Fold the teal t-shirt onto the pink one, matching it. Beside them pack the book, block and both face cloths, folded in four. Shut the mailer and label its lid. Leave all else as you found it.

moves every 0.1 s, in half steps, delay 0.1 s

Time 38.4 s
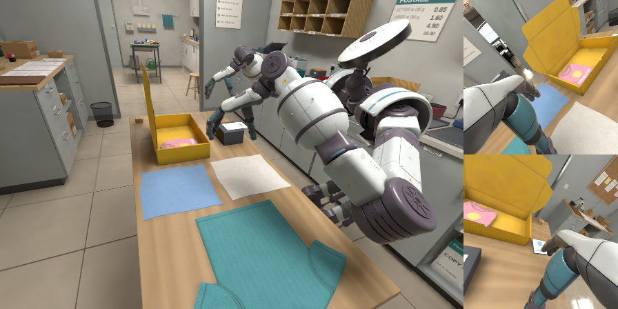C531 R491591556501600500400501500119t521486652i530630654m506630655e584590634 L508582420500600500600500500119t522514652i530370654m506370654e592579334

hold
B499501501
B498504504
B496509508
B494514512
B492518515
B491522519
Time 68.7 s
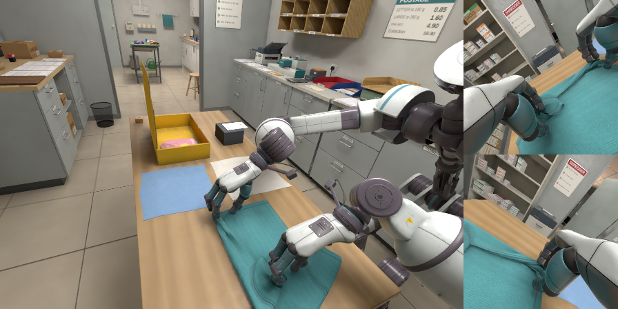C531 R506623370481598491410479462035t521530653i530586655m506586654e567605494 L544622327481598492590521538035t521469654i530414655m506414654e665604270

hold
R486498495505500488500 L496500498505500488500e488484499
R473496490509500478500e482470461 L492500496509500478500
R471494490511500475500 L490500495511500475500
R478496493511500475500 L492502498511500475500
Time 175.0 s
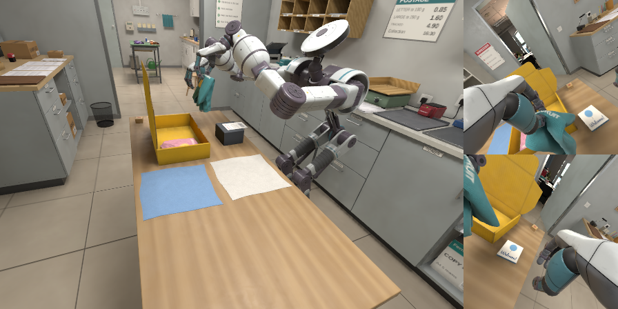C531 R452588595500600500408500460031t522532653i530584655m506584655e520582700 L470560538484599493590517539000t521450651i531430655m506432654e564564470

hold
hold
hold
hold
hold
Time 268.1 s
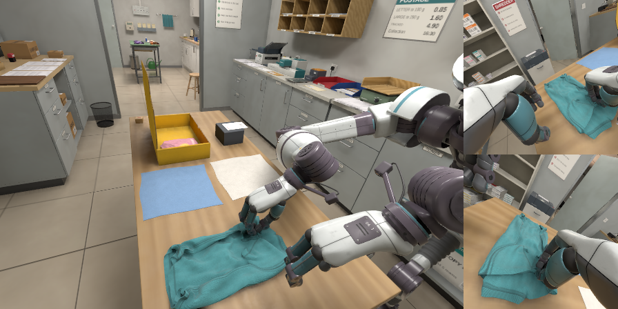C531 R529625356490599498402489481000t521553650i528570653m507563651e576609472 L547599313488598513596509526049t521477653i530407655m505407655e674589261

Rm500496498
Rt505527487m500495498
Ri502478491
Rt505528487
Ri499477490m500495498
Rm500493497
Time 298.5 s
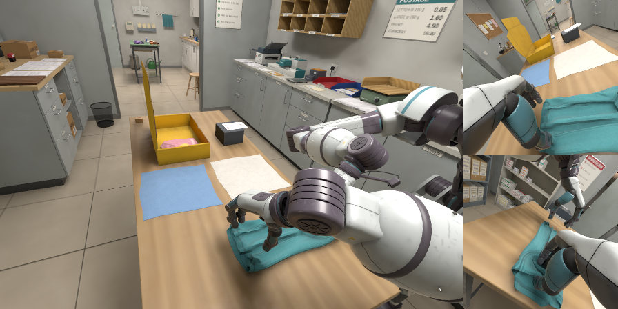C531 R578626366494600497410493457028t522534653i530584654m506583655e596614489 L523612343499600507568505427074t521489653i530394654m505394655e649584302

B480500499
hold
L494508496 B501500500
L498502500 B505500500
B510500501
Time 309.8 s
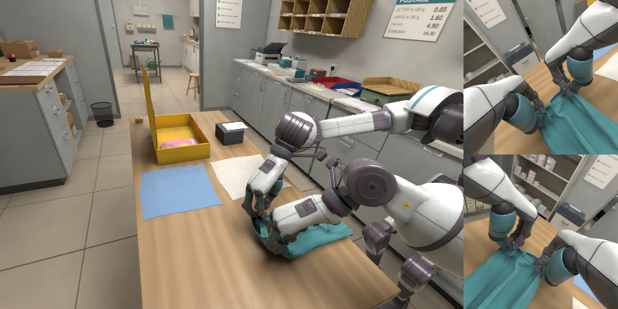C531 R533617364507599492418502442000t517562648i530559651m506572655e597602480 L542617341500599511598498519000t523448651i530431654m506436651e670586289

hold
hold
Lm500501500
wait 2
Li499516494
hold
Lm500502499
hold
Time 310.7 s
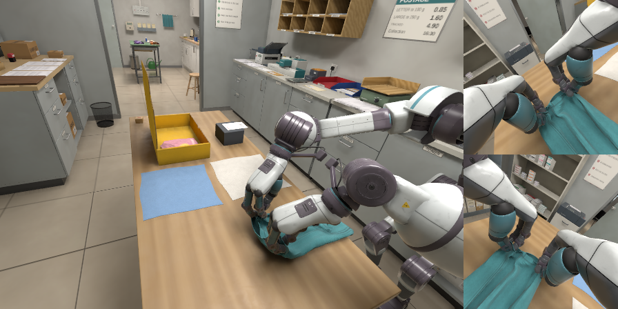C531 R532617364507599492418502442000t517562648i529559651m506572656e596601480 L542617341500599511598498519000t522448651i529431654m506436651e670586289

Lt502483493
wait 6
R514482505496500506500 L512482505498498506500
R525466509493502512500 L524466509497498514500
R531458512491504514500 L531456512497498518500e530492472
R533462510489504513500 L533462512497496516500
R531470512491502514500 L531470512497496516500
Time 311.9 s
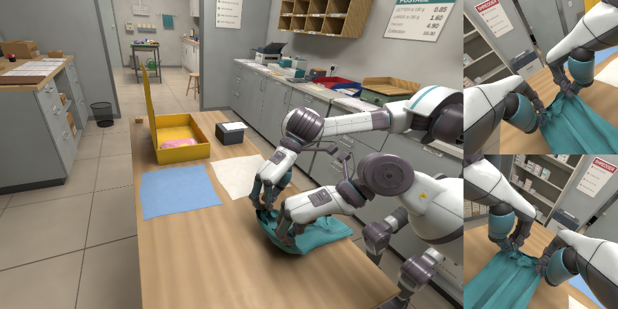C531 R537610365499599487417491444000t517562648i529559651m506572656e597602485 L547609342489599509597509521000t522448651i529431654m506436651e674585285

R529478514491502514500 L529476512497498516500
R529478514491502512500 L529478512495498516500
R531480514491500512500 L531480514495500514500
R533482514491500514500 L533482516497500514500
R533486516491500514500 L533484514497500516500e527504482
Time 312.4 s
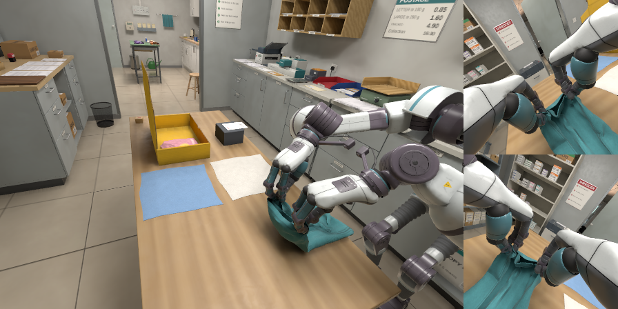C531 R545603368486597478419476447000t516562647i529558651m506572656e600605495 L555603346475597505595524522000t522448651i529431654m506436651e681586279

R535486514491500512500 L533486514497500516500e527504482
R535490516491500512500 L535488514497500514500e527508484
R535492514491498514500 L535494516497500514500e525510485
R535496516491498514500e516512537 L535498514495500516500e527514488
R537500516491500514500e518516537 L537502516495500516500
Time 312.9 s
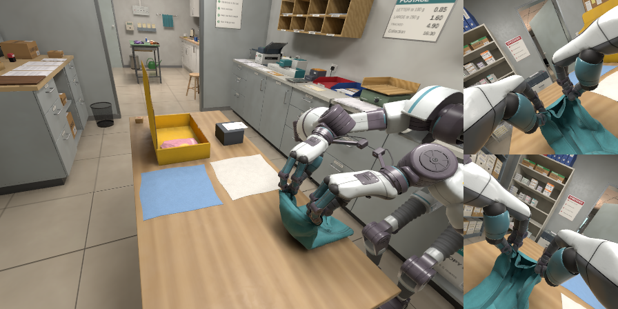C531 R554600372474592470423461449000t516562647i529558651m506572656e604610504 L564599349460592502590538521000t522448651i529431654m506436651e688588275

R537504518491500514500e522520537 L537504516495500516500
R539510516489500513500e526526538 L539510516495500516500
R539514518489500515500 L541512516495500518500
R541516518491500516500 L541516516497500518500
R541516518491500516500 L539516518497500518500
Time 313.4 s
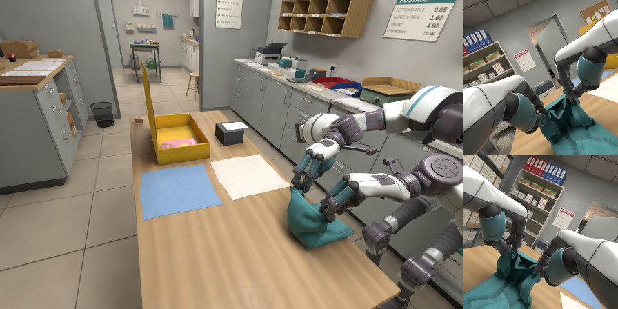C531 R563601376462585463429448453000t516561647i529558651m506572656e610616515 L573601353447585498583552520000t522448651i529431654m506436651e696595272

R537518516491500516500 L537518516495500518500
R535520514491500514500 L535520516495500518500
R533520514491500514500e530528532 L533520514495500516500e524528497
R531520514491500512500 L531520514497500514500e522524497
R529524514491500512500 L529524514497500512500
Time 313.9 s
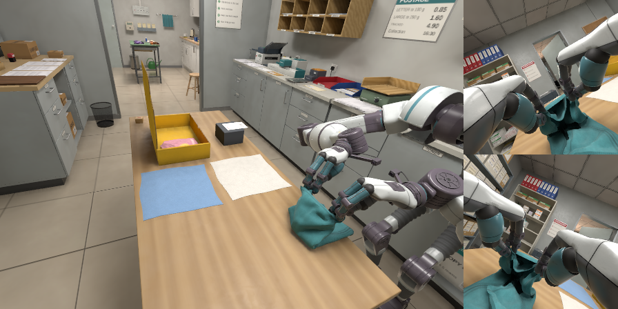C531 R574605381450574455438433459000t516561647i529558651m506572656e619624523 L584605358433574495573567517000t522448651i529431654m506436651e704604271

R527526512493500512500 L527526512495500512500
R527530512493500512500 L525530511495500514500
R525532509491500512500 L525534511497500514500
R524536509491500512500 L523536511497500514500
R522534509493500512500 L522534509497500514500e526530505
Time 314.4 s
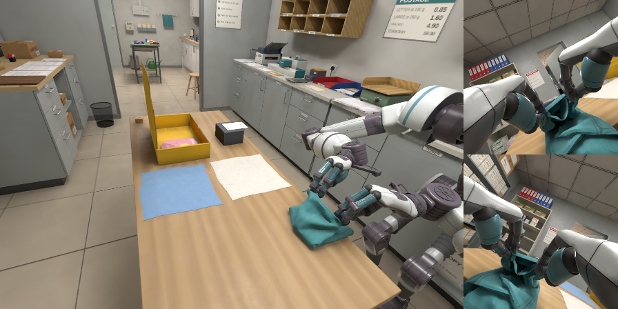C531 R580611383443566450444425464000t516561647i529558651m507572656e629633530 L590611361425566493565575515000t522448651i529431654m506436651e711613271

R514522507 L512522505e516516501
hold
hold
L500500500
hold
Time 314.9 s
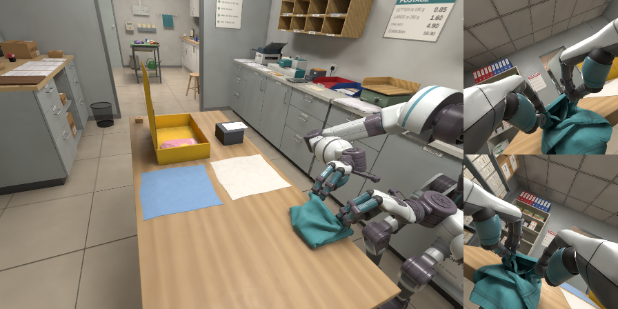C531 R583616385440561449448421466000t516562647i529558651m507572656e635637533 L593616362421561493560579514000t522448651i529431654m506436651e714618272

R500502500 L500502500
R498512498 L498510500
R498522498 L498518498
R498524500e510504507 L498520498
R498522500e508504506 L498520498
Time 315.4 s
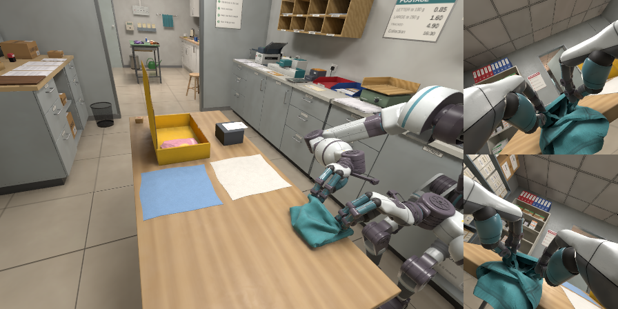C531 R583618384440562449448421466000t516562647i529558651m507572656e636639533 L593618362422562493560578514000t522448651i529431654m506437651e715619272

R498522500e510506505 L498518500
R498522500e510510503 L500520500
R498518500e510508503 L500518500
R500518500e508508502 L500518500
R500516500e508506502 L500516500
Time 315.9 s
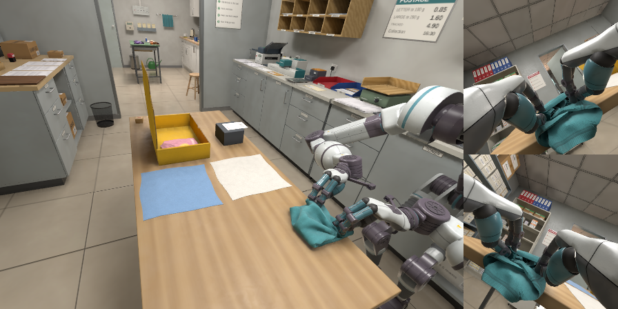C531 R583624384440561449448421466000t516562647i529558651m507572656e639640534 L593623362421561493560579514000t522448651i529431654m506437651e716621273

R500516500e508506502 L500516500
L500508500
R500504500
hold
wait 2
R508500502 L506502502
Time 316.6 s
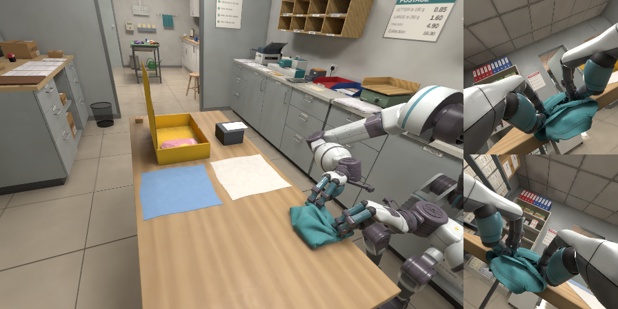C531 R583627384440561449448421466000t516562647i529558651m507572656e640641534 L593626362421561493560579514000t522448651i529431654m506436651e717622273

R514502507 L514502507
R518500507m500483492 L518500507
R516498507 L518498507
R514492507498500502500 L514494507500500502500
R512486507498500504500 L512488505498500504500e500496498
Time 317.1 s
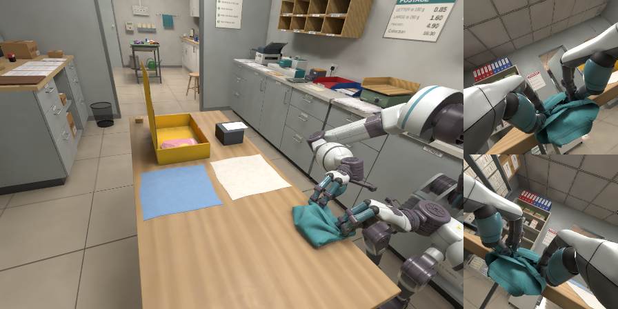C531 R586627386440561449448421466000t515561647i529558651m505572656e642642535 L596625363421561493560579514000t522448651i529431654m506436651e718623273

R512484507498500504500 L512486505498500504500e498494498
R512484507498500504500 L512486505500500504500e500498498
R516490509498500504500 L516492507500500506500e506506502
R517498511496500506500 L518498509498500506500
R521502511496500506500 L522502509498500506500
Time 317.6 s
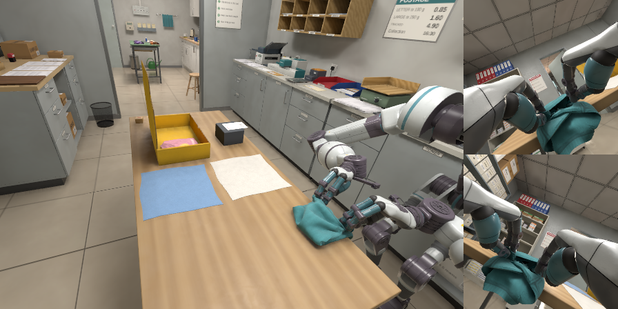C531 R589623388438558447451419468000t515561647i529558651m505572656e644642537 L600622365419558492557581513000t522448651i529431654m506437651e719623273

R523504511496500506500e521502517 L525504511498500506500
R525508513e523502519 L527508512500500506500
R525510513498500504500e527508518 L527510512500500506500
R518508509 L518508509
hold
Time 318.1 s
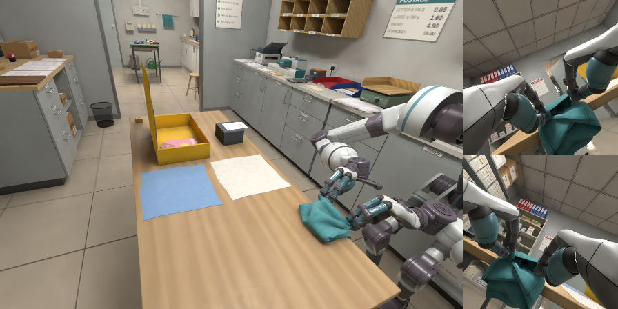C531 R596624391436554445455416471000t515561647i529558651m505572656e650644542 L606624367416554492552584512000t522448651i529431654m506437651e723627274

hold
hold
hold
hold
hold
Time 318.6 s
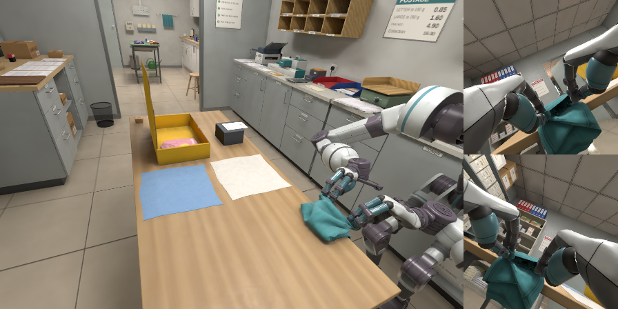C531 R597624392435553445455415471000t515561647i529558651m505572656e651644542 L607624368416553492552584512000t522448651i529431654m506437651e723627274

hold
hold
hold
hold
hold
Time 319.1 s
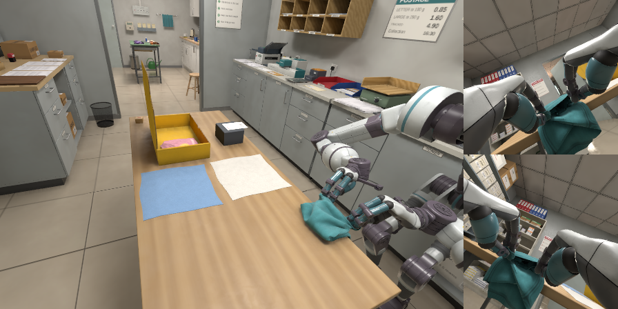C531 R597624392435553445455415471000t515561647i529558651m505572656e651644542 L607624368416553492552584512000t522448651i529431654m506437651e723627274

hold
hold
hold
R482484491502500496500 L482486491500500494500
R465468482507500490500 L465472484503500488500e471468490
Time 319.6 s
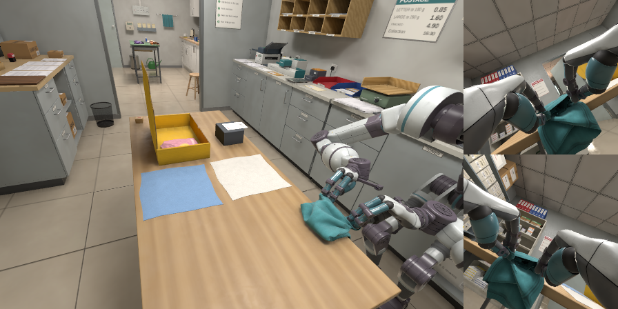C531 R597624392435553445455415471000t515561647i529558651m505572656e651644542 L607624368416553492552584512000t522448651i529431654m506437651e723627274

R457464478509500486500 L455466481505500486500e463458490
R459466478509500486500 L457468482505500484500e465460490
R461466480509500486500 L459466482503500484500e464460492
R459468482509500486500 L459468482503500484500e466460492
R457470482509500486500 L457468482505500484500e466458494
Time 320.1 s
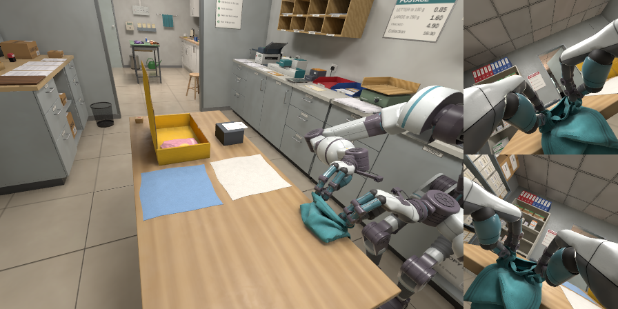C531 R587617387441562449448422466000t515561647i529558651m505572656e636637534 L597617364422563493561578515000t522448651i529431654m506437651e714618272

R457470482511500485500 L457470482505500482500
R457468482511500485500 L457468482505500482500
R457468482511500485500e448456467 L457468482505500482500
R457472482511500485500e452456467 L457470482503500482500
R455474481509500484500e458460466 L457474482503500482500
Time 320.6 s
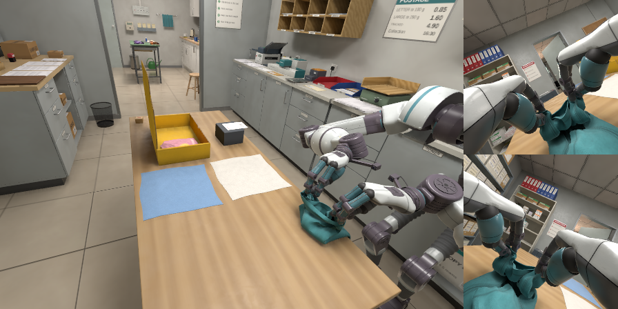C531 R575609381451575456437435459000t515561647i529558651m505572656e621626525 L585609358434575496574565518000t522448651i529431654m506437651e705607271

R455480479509500484500 L457480482505500482500
R457486480511500485500 L455486479505500482500e472464502
R457492482511500485500 L455492479505500482500e472464502
R455496481509500482500 L455496481505502482500
R453498481509500482500 L455498481505500480500
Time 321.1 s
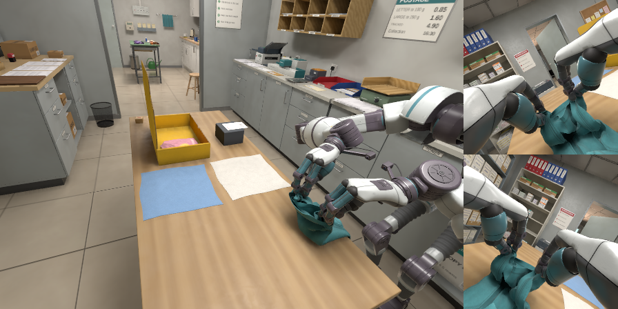C531 R563605376463586464428449453000t515561647i529558651m505572656e611617515 L573605353448586498584551520000t522448651i529431654m506437651e696597272

R453496479511500485500 L455498479505500480500
R455498479511500485500e474468460 L455498481505500482500
R457498480511500485500 L457498482505500482500
R457498482511500485500 L457498482505500482500
R457502482511500485500 L457502482505500482500e467474516
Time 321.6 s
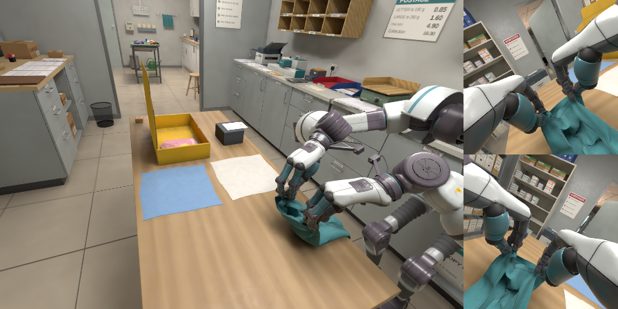C531 R552605371477594473421466448000t515561647i529558651m505572656e604610504 L561605348465594503592534521000t522448651i529431654m506437651e688591276

R455506481509500484500 L457506482505500480500
R457510482511500483500 L459510484505500480500
R459520484511500483500 L459520484503500480500
R463522482511500487500 L461524484503500482500
R477516489506500492500 L476518491503500490500
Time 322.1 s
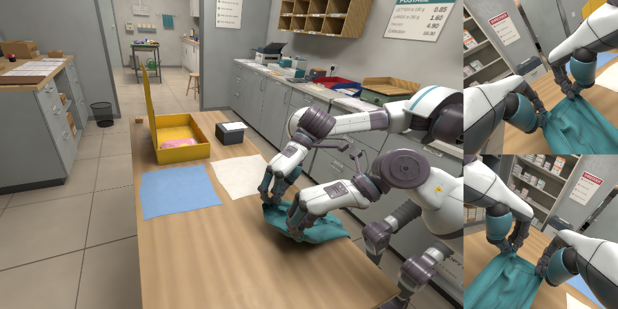C531 R541608367494598483417485446000t515561647i529558651m505572656e599604491 L551608344483598507596515522000t522447651i529431654m506437651e678586282

hold
hold
hold
R500502500 L500500500
hold
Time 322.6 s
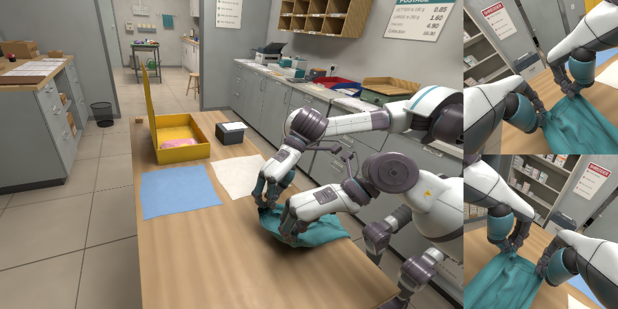C531 R538609365497599486417489445000t515561647i529558651m505572656e598603488 L548610343487599508597511522000t522447651i529431654m506437651e676586284

R498504500 L498502498
R498502500 L498502498
hold
hold
hold
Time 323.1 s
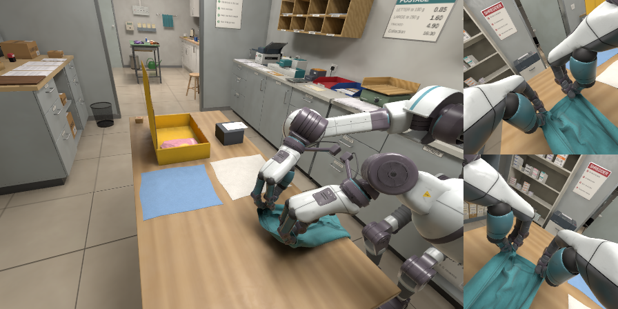C531 R538610365497599486417489445000t515561647i529558651m505572656e598604487 L548610342487599508597511522000t522447651i529431654m506437651e676586284

hold
hold
hold
hold
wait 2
R492502496500500498500 L490500497500500498500
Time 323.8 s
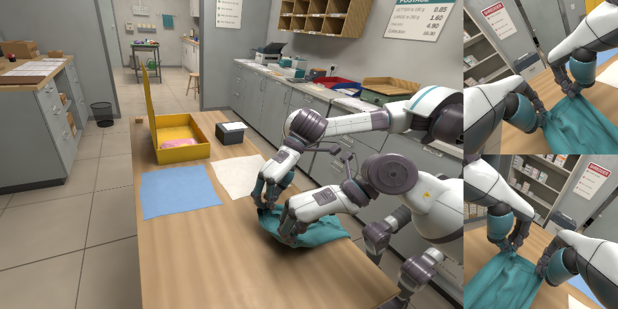C531 R538610365497599486417489445000t515561647i529558651m505572656e598604487 L547610342487599508597511522000t522447651i529431654m506437651e676586284

R484502493 L482502493500500496500
R480504491502500498500 L478504491
R478504493502502496500 L478504491502500498500
R480502491 L478502491502500498500e487490509
R482502493502500498500 L480502491500500498500
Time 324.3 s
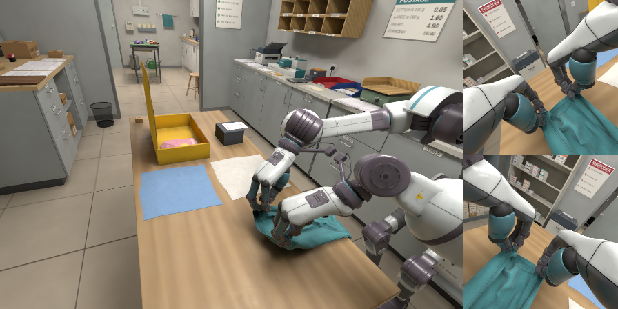C531 R534611364499599487417491445000t515561647i529558651m505572656e597603484 L544611341489599508597508522000t522447651i529431654m506437651e673585286

R490502495
hold
L500500500
hold
L500500500
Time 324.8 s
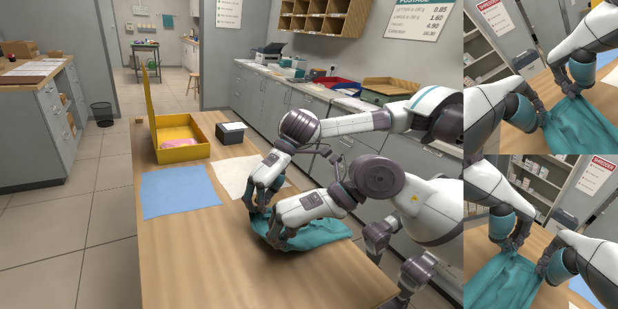C531 R532612363500599488417493445000t515561647i529558651m505572656e597602482 L541611340491599509597507522000t522447651i529431654m506437651e671584287

hold
R500498500
R500496502 L502498500
hold
hold
hold
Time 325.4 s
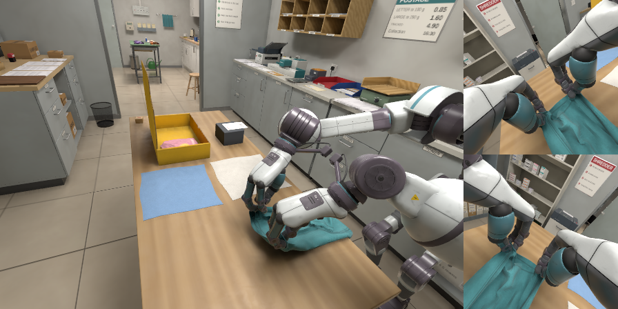C531 R532611363500599488417493445000t515561647i529558651m505572656e597602482 L541611340491599509597507522000t522447651i529431654m506437651e671584287

R508488502498500504500e499494514 L510488505500500502500
R516476507496500506500 L518476507498500506500
R521470511496500508500 L524468509497500510500
R521472511496500508500 L525472511497500510500
R519476511494500508500 L525478509498500508500
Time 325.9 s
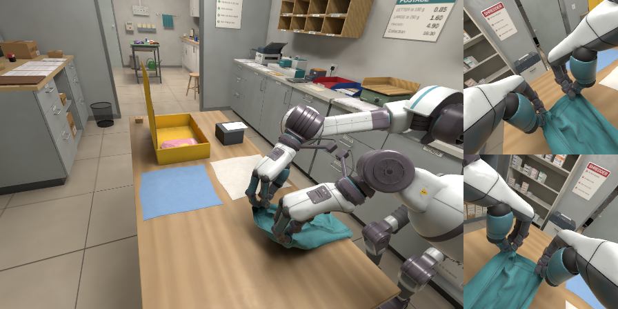C531 R534607364496599485417488446000t515561647i529558651m505572656e597601485 L544607341486599508597512522000t522447651i529431654m506437651e674584285

R521480511494500508500 L524480509500500508500
R523482511496500506500 L523480511500500508500
R525480511496500506500 L525480511498500508500
R527482512493498510500 L529482514497500510500e521496483
R527484512493498510500 L529484514497500512500
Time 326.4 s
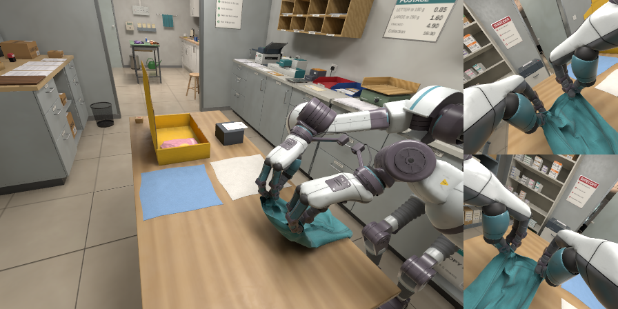C531 R540601367489597480418480447000t515561647i529558651m505572656e598602492 L550601344478597506595520522000t522447651i529431654m506437651e679584281

R529484514493500510500 L529484512497500512500
R531484514493500512500 L531486514497500512500
R533490514493500512500 L533486514497500514500
R533490516491500510500e512510535 L533488514497500514500
R533492514491500510500e512508535 L533492514497500512500
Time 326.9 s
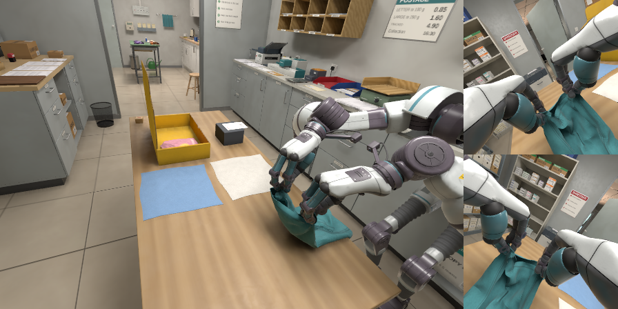C531 R548596370478594474421467448000t515561647i529558651m505572656e601605500 L559596347466594503592533522000t522447651i529431654m506437651e685585276

R533496516493500512500 L533496514495500512500
R535500514493500512500 L533500514495500514500
R533504514493500512500 L533504514497500514500e525514487
R533506514493500510500 L531506512497500512500e525512487
R533508514493500510500 L531508514497500512500e523514489
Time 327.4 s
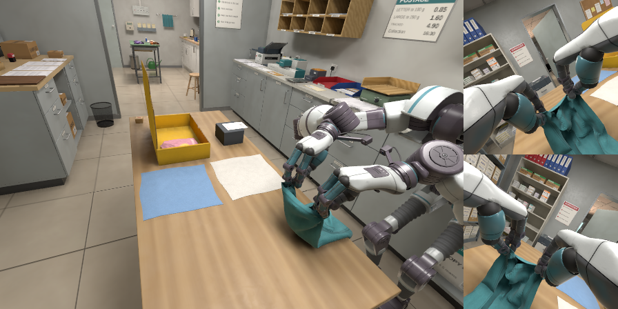C531 R557595374468589467425455451000t515562647i529558651m505572656e605609509 L567595351454589500587545520000t522447651i529431654m506437651e691589273

R533510516491500512500 L533510516497500512500
R533512514491498512500 L535512514497500512500
R533510514493498512500 L533512514495500514500
R533512514493500512500 L531514514495500514500
R531516514493500512500 L531514514497500514500
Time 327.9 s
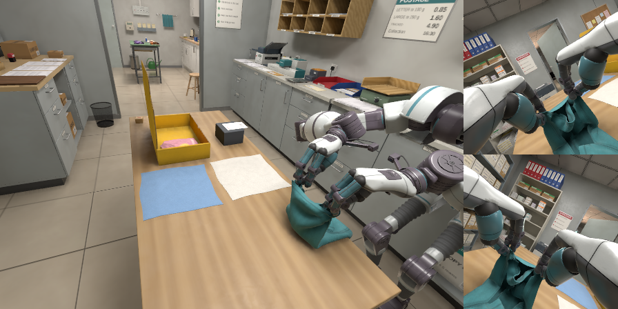C531 R565597378459582461431444454000t515562647i529558651m505572656e611615517 L576597355444583498581556519000t522447651i529431654m506437651e697594271

R531518514493500512500e524518529 L531518514497500512500
R531520514491500510500e526522530 L531520514497500512500
R531522514491500510500e530528528 L531522514497500514500
R529526514493500512500 L531526514495500514500
R529526514493500512500 L529528512495500514500e524528499
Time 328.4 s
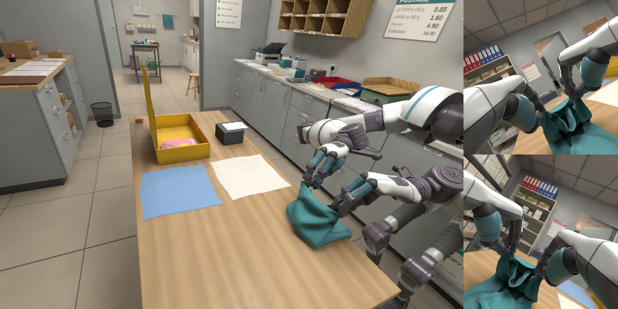C531 R574602381451575455437434459000t515562647i529558651m505572656e618622525 L585601358434575496573566517000t522447651i529431654m506437651e703602270

R529530512493500512500 L529530512497500514500
R529530512491500512500 L527530512497500514500
R527532512491500512500 L525532511497500512500
R525534511493500512500 L525532511497500512500
R523536511493500510500e541528522 L525536511495500512500e524532505
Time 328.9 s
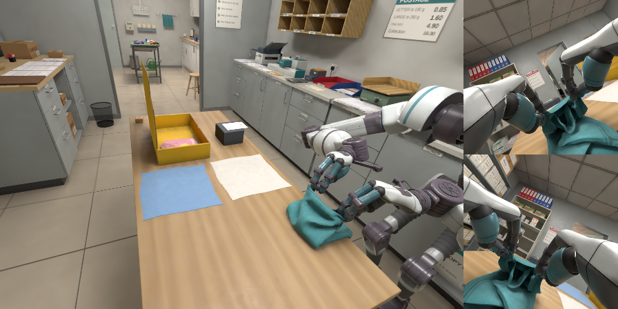C531 R581609385443565450445425464000t515562647i529558651m505572656e629631531 L592609361425566494564575515000t522447651i529431654m506436651e710612271

R524538509493500510500e543528520 L523540511495500512500e524532505
R524540509493500510500e547532519 L523540511497500512500e526534507
R522540509493500510500e547534517 L522538509497500512500e526534507
R512524505 L514526505
hold
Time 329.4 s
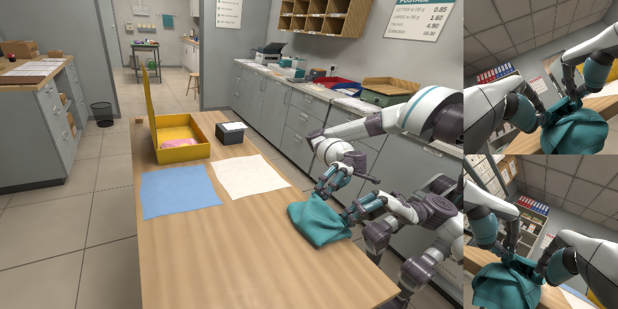C531 R587617387438558447452418468000t515562647i529558651m505571656e641640537 L598617364419558492556582513000t522447651i529431654m506436651e717621272

R498502500
R500502500500500500500
hold
hold
R500508502 L504506502
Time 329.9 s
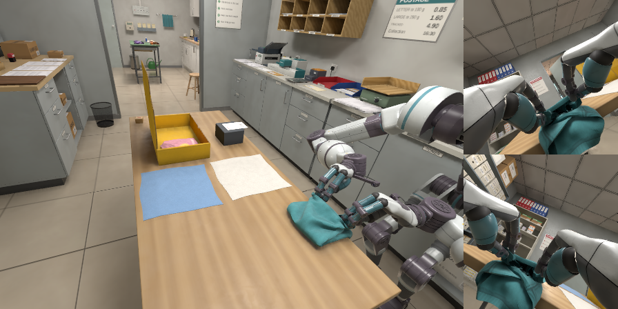C531 R588619388437556446453417469000t515562647i529558651m505571656e642641537 L599619364417556492555583512000t522447651i529431654m506436651e718622273

R502514504 L508512502
R502514504 L508512502
R502508502 L506508502t502484494
R502506502t509513495i500492496m502487494 L504506502t501489496i500511496m501499501
Rt507496502i501504501m501494497 Lt499500500i500503499m500495502
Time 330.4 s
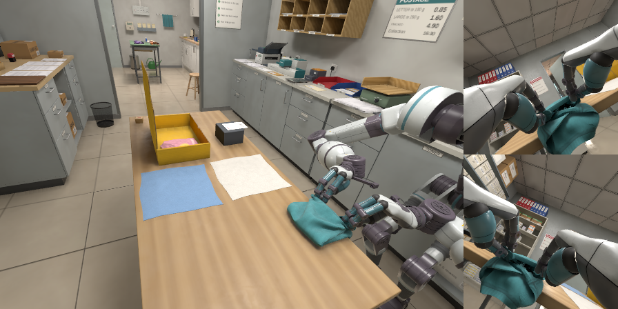C531 R589622388437556446453417469000t515562647i529558651m505572656e644642538 L601622365418556492555583512000t522447651i529431654m506436651e719623273

R500500500t507485505i501512503m501499498 Lt499507502i500498500m500493503
Rt507482506i501512503m500500498 Lt499508502i500498500m500494502
Rt509480507 Lt500508502i500497500
Rt506488504i500507502m500501500 Lm500498500
Rt500496500i500505501m500503500 Lt500504500i500497500m500497500
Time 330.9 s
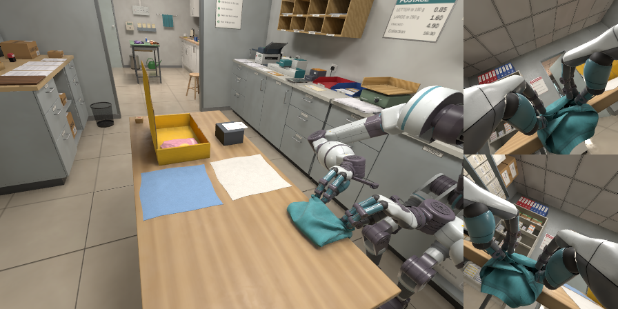C531 R589622388437556446453417469005t521545653i530569654m506571654e644642538 L601622365418556492555583512006t521455653i530429654m506429654e720623273

Lm500497500
hold
Rm500501500 Li500498500m500498500
Rt500497500i500503500m500504500 Lt500503500i500496500m500497500
Lm500497500
hold
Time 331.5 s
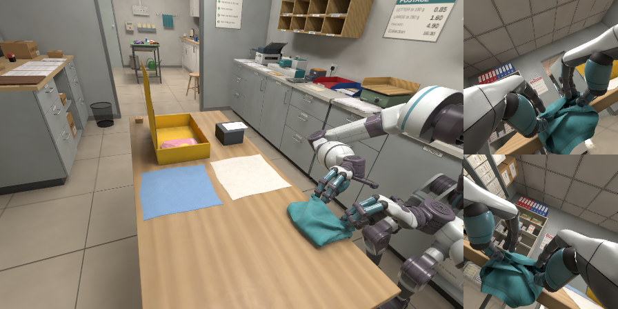C531 R589622388437556446453417469016t521540653i530576655m506576654e644642538 L601622365418556492555583512016t521460653i530424654m506424654e720623273

Ri500501500 Li500499500m500498500
Rt500497500i500504500m500503500 Lt500503500i500497500m500497500
L502500500m500497500
hold
R502500502 L502500502t501502500i500499500m500499500
R510500505t500498500i500501500m500501500 L506500504i500499500m500499500
